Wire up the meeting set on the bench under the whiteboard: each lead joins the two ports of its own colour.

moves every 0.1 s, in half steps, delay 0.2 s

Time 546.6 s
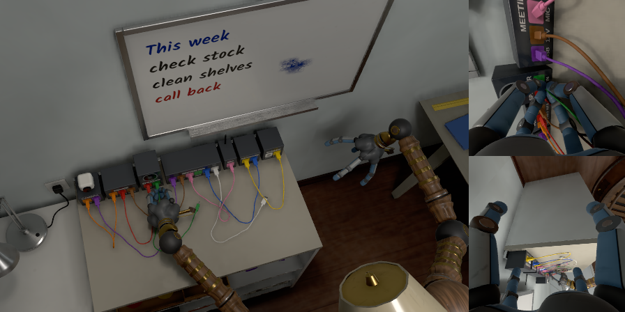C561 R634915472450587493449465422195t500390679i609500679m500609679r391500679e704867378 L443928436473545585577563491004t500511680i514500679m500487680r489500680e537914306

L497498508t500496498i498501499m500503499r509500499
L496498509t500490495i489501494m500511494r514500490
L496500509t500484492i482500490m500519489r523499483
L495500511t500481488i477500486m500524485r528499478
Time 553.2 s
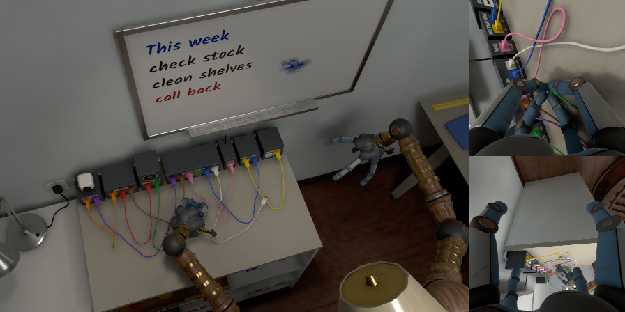C561 R634915472450587493449465422195t500390679i609500679m500609679r391500679e704867378 L482931425522562575556556438009t500517677i511501673m500489674r484495677e534917298

L500474497r503507498
L498476499
L500482500
hold
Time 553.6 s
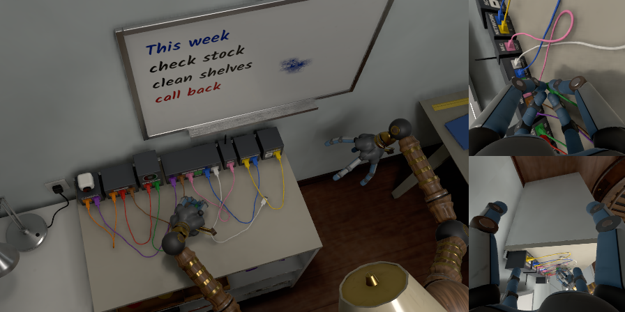C561 R634915472450587493449465422195t500390679i609500679m500609679r391500679e704867378 L482927425522562575556556438014t500519678i515500675m500486675r482498678e534916301

L500496497
hold
hold
hold
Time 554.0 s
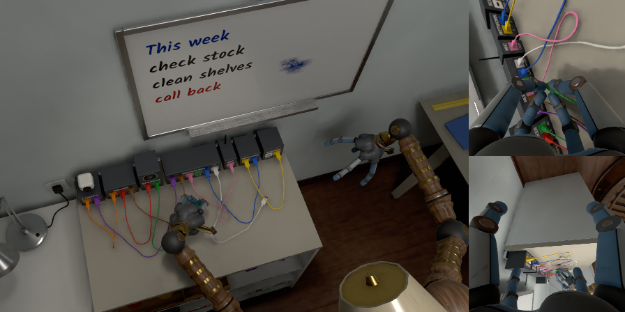C561 R634915472450587493449465422195t500390679i609500679m500609679r391500679e704867378 L482925425522562575556556438014t500519678i515500675m500485675r481498678e534916301

L505486511500486500500t500493496i497500498m500504498r509505496
L511472522500472500500t500491495i493500496m500507496r512505494
L518474527502466501500t500490494i492500495m500508495r514505492
L517486529502464501500t500492496i495500498m501505498r512506494
L515494530501462498500t500490494i494499497m501506497r514508492
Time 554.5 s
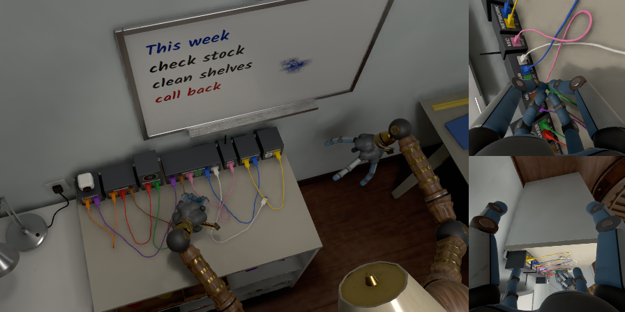C561 R634915472450586493449465422195t500390679i609500679m500609679r391500679e704867378 L483921430509562578565556449009t500518677i511501673m499490673r483497677e537917299

L514498532501462498500t500488493i492499495m501508495r517508490e534496504
L513502534502462501500t500486492i489499493m501511493r520508488e540492513
L515506535502462501500t500485491i487498492m502513492r523508486
L511512530500470500500t500483489i485498490m502514490r526509483
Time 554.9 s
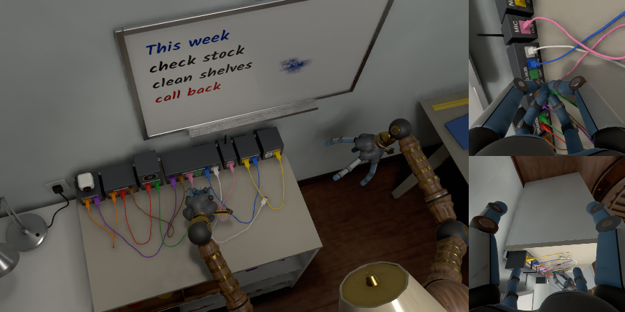C561 R634915472450587493449465422195t500390679i609500679m500609679r391500679e704867378 L486920436489562578576555467006t500517677i509502672m498491672r483496677e543916299

L506514523499478502500t500483489i485497489m502515489r527510482
L503512517500486500500t500485491i488497492m502512492r524510485
L501508508500492500500t500484490i487497491m502513491r525510484
L498502503t500489493i493497496m503506496r518511489
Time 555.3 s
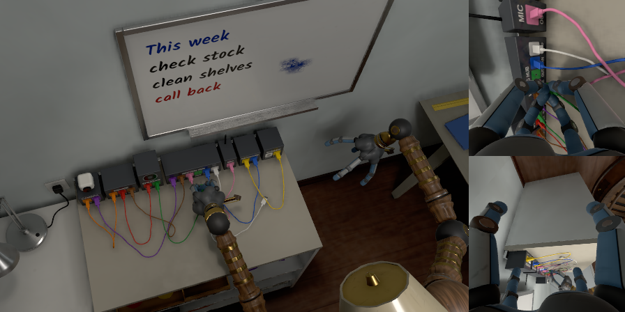C561 R634915472450587493449465422195t500390679i609500679m500609679r391500679e704867378 L488923443473562574582555483003t500516677i507503671m497493671r483496677e550914302

L500500500500498500500
Lt500488493
Lt500492496i500497500m502500501r511510495
hold
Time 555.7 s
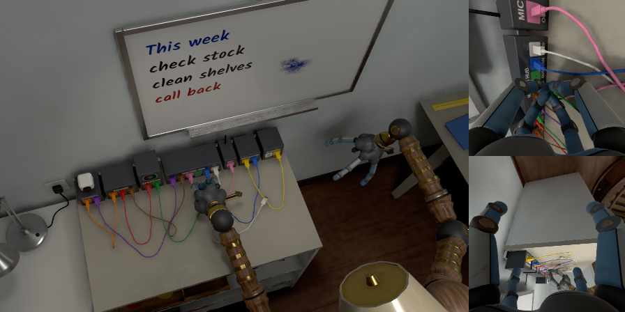C561 R634915472450587493449465422195t500390679i609500679m500609679r391500679e704867378 L488924444471562573582556485004t500517677i508503672m498493671r483496677e550914303

Lm502500500
L497498500t500491495r512510493
L494500515498496499500
L492500529496490499500
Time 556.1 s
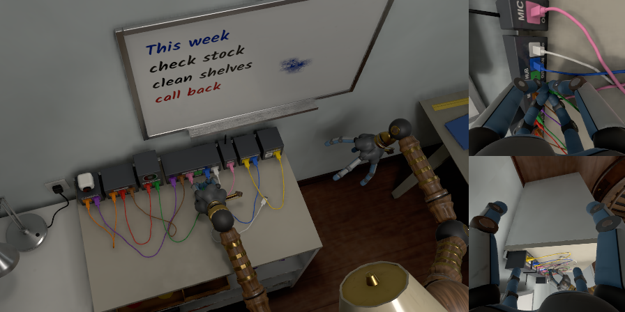C561 R634915472450587493449465422195t500390679i609500679m500609679r391500679e704867378 L487924444471562573582556485007t500517677i510502673m498491673r483497678e550914303

L491500530496490499500t500490494i496498498m502503498r513510493
L493500527497492498500t500488493i493498496m502506496r516511491
L492498519498494499500t500490495i494498497m502505497r516503491
L495498511t500492496i496498498m502504498r515503492
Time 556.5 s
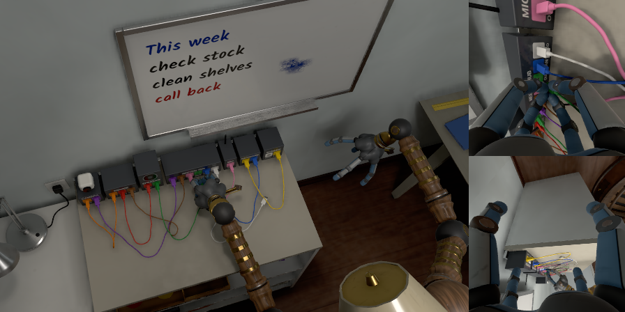C561 R634915472450587493449465422195t500390679i609500679m500609679r391500679e704867378 L486925450468564570583555488007t500517677i510502673m498491673r483497678e555908313

L495498507500500500500i498498499m502502499r513504493
L497498505
L498498503m501503499
L499498502
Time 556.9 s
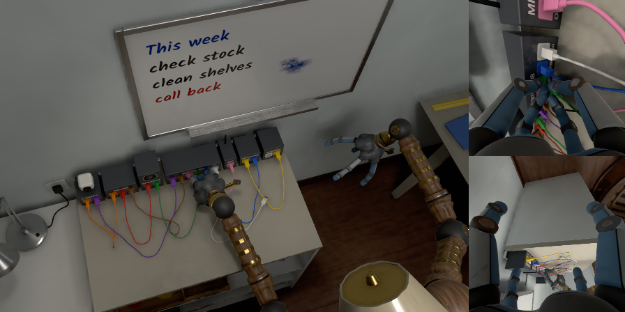C561 R634915472450587493449465422195t500390679i609500679m500609679r391500679e704867378 L485925453467565569583554489006t500516677i510502673m499491673r484494677e555907316

L499498502
L496498502
hold
L499500502t500492496i495498497m501505497r515506492
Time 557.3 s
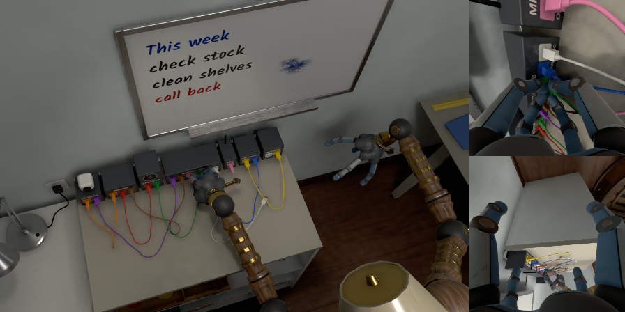C561 R634915472450586493449465422195t500390679i609500679m500609679r391500679e704867378 L484925454467565568583554489006t500516677i510502673m499491673r484494677e555906317

Lt500490494i492498495m501508495r518506490
Lt500488493i489498493m501511493r521506488
L498498499t500486492i487498492m501513492r523506486
Lt500484490i485498490m501515490r526506483
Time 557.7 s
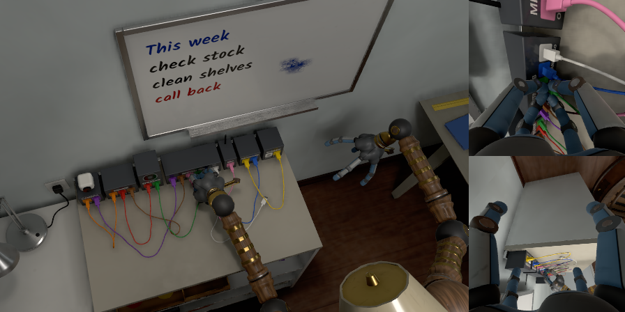C561 R634915472450587493449465422195t500390679i609500679m500609679r391500679e704867378 L484925454467565568583554489005t500516677i509502673m499491673r484494677e555906317

Lt500482489i482498488m501517488r529506481
Lt500481488i482498487m501518487r530506480
L499502502i481497487m501519486r530506479
L498502503
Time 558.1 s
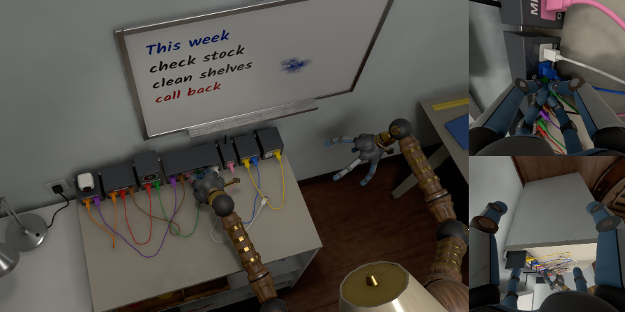C561 R634915472450587493449465422195t500390679i609500679m500609679r391500679e704867378 L484925455467565569583554489004t500515677i508503672m498492672r485494677e555906317

L498502503i481497486r531506478
L498502503
L497502505
L498502506
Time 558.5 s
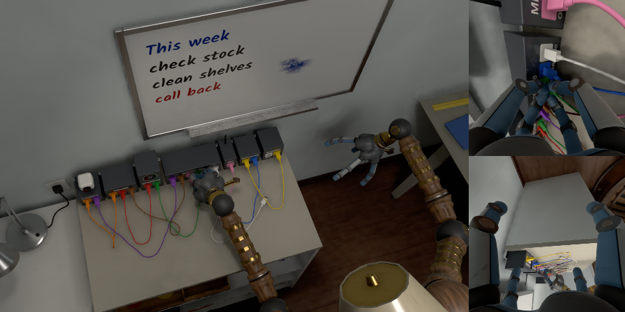C561 R634915472450587493449465422195t500390679i609500679m500609679r391500679e704867378 L484925455467565569583554489004t500515677i507503672m498492672r485494677e555906318

L497502508
L497502508
L497502508
L497504508
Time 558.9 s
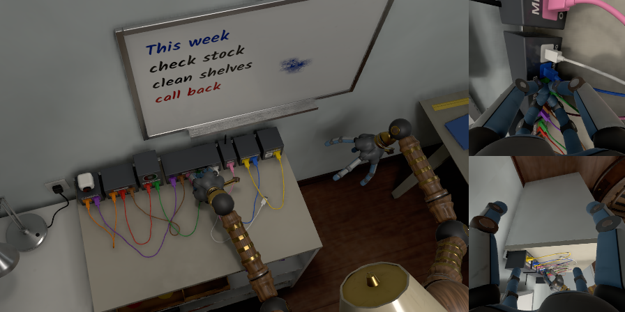C561 R634915472450586493449465422195t500390679i609500679m500609679r391500679e704867379 L484925456466565568583554490004t500515677i507503672m498492672r485494677e555905319

L497504508
L497504508
hold
L497504508
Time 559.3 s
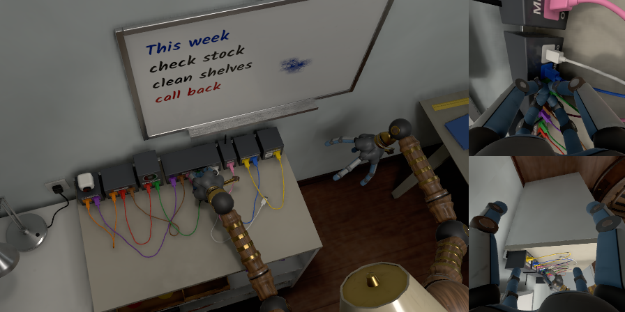C561 R634915472450586493449465422195t500390679i609500679m500609679r391500679e704867379 L484925457466565568583554489003t500515677i507503672m498492672r485494677e555905319

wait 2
L498502503t500482489i484497488m502517488r528506481
L498500499t500484490i486497490m502515490r526504483
Lt500491494i494497495m502507495r518504489
L498498499t500502499i508497502m502493502r502504497
L500496497t500511502i518497506m502483506r490504501
